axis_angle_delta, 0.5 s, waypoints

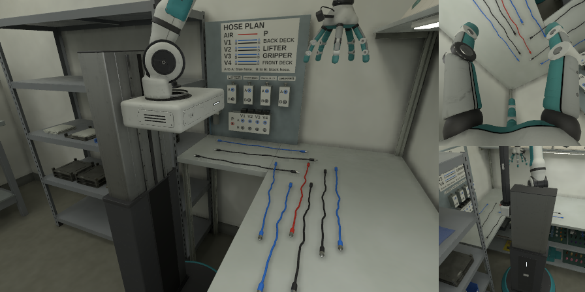R 529 283 498, 0 0 -100, 0 100 0, 158, tips 0 -90 147, 85 -28 147, 53 73 147, -53 73 147, -85 -28 147. Base. Camera 510 -634 530, -37 85 -37, 92 39 -2

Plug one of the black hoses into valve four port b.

position: 0.0 0.1 0.0
base: 0.0 -0.9 3.0
